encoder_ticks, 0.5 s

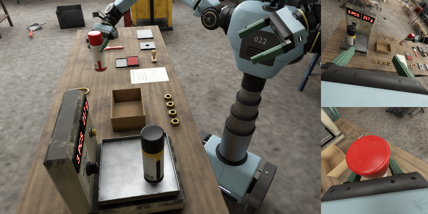R joints 3 120 -60 81 -142 -42 68, 348 -705 201, 80 9 -59, 12 -99 1, 66. L joints 71 20 -25 126 -108 98 37, 393 35 433, 48 -72 -51, -76 -62 16, 110. Torso joints 278. Camera 1009 189 705, -62 -46 -64, -60 80 0
2083,3411,1367,2965,432,1575,2826,66,2860,2277,1765,3486,817,3163,2471,110,278

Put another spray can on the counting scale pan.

2089,3440,1365,2986,443,1577,2835,57,2859,2279,1768,3487,819,3163,2471,110,278
